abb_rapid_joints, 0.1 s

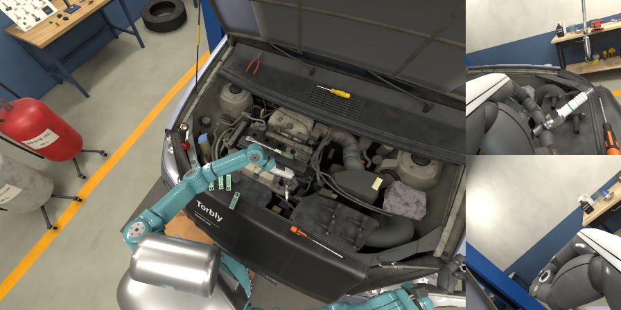R joints 58 47 19 116 12 -87 101, 493 -559 1384, 100 1 0, 1 -100 0, 0, tips 16 44 123, 17 52 124, 7 45 62. L joints 80 2 -50 61 89 -67 -6, 546 -116 1086, -30 -43 -85, -52 82 -23, 2, tips 18 -34 106, 19 -57 108, 7 -45 63. Torso joints 303. Base. Camera 184 -148 2006, 36 31 -88, 56 -83 -7
T_ROB_R: MoveAbsJ [58.0,46.9,18.7,115.9,11.9,-87.3,100.9], vmax, fine, tool0;
T_ROB_R: g_MoveTo 0.0;
T_ROB_R: Set_thumb [16.2,43.6,122.8];
T_ROB_R: Set_index [16.8,51.6,124.0];
T_ROB_R: Set_middle [6.6,45.0,62.2];
T_ROB_L: MoveAbsJ [80.1,2.2,-50.1,61.3,89.3,-67.3,-6.0], vmax, fine, tool0;
T_ROB_L: g_MoveTo 1.9;
T_ROB_L: Set_thumb [17.7,-34.0,106.0];
T_ROB_L: Set_index [18.8,-57.2,107.6];
T_ROB_L: Set_middle [6.6,-44.6,63.2];
Set_torso [302.7];
Set_base [0.0,0.0,0.0];

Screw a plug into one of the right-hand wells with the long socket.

T_ROB_R: MoveAbsJ [56.4,47.5,20.8,115.4,10.7,-86.5,100.3], vmax, fine, tool0;
T_ROB_R: Set_thumb [22.6,77.8,102.7];
T_ROB_R: Set_index [24.7,18.0,101.2];
T_ROB_R: Set_middle [6.5,44.8,62.4];
T_ROB_L: MoveAbsJ [79.0,1.2,-50.0,65.2,85.3,-61.3,9.9], vmax, fine, tool0;
T_ROB_L: g_MoveTo 0.0;
T_ROB_L: Set_thumb [18.5,-39.1,103.1];
T_ROB_L: Set_index [19.7,-51.5,104.7];
T_ROB_L: Set_middle [6.6,-44.7,63.2];
Set_base [-0.2,-0.3,0.0];
